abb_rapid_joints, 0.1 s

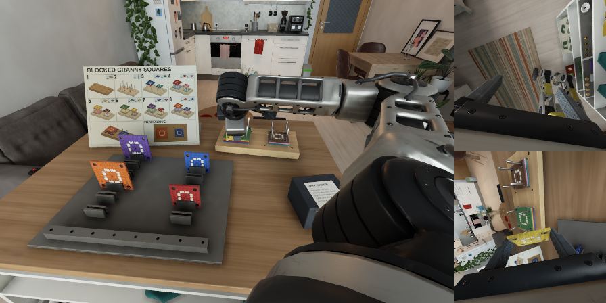R joints 108 91 -108 117 -135 88 -8, 406 -542 162, 35 -62 -70, -42 57 -71, 75. L joints 115 83 -85 127 -68 112 -132, 290 330 241, 0 0 -100, 0 -100 0, 110. Torso joints 406. Base. Head -53 34. Camera 93 -71 447, 49 -66 -56, -80 -60 0
T_ROB_R: MoveAbsJ [108.1,91.0,-107.8,116.6,-135.2,87.7,-7.7], vmax, fine, tool0;
T_ROB_R: g_MoveTo 75.0;
T_ROB_L: MoveAbsJ [115.3,82.9,-84.7,126.8,-68.2,111.9,-131.6], vmax, fine, tool0;
T_ROB_L: g_MoveTo 110.0;
Set_torso [405.5];
Set_base [0.0,0.0,0.0];
Set_head [-53.4,34.1];

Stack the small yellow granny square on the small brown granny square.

T_ROB_R: MoveAbsJ [107.7,96.4,-106.2,112.8,-135.7,82.8,10.6], vmax, fine, tool0;
T_ROB_R: g_MoveTo 65.0;
Set_head [-53.3,34.1];
